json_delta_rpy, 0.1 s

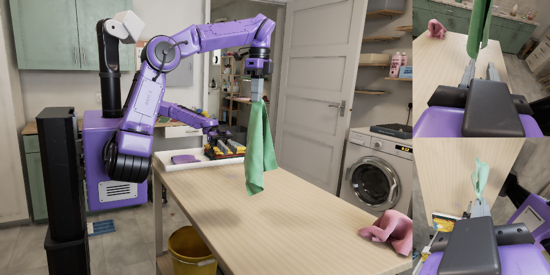R 491 -158 1262, 0 0 -100, -87 -50 0, 2. L 482 -5 1038, 1 -97 -25, -100 -1 0, 29. Base. Camera -8 -959 1357, 37 90 -24, 93 -37 2

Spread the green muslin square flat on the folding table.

{"right": {"grip": 0.00}, "left": {"position": {"x": 1.0, "y": -14.1, "z": -2.5}, "rotation": {"roll": -1.4, "pitch": 0.0, "yaw": -2.0}, "grip": 0.27}}
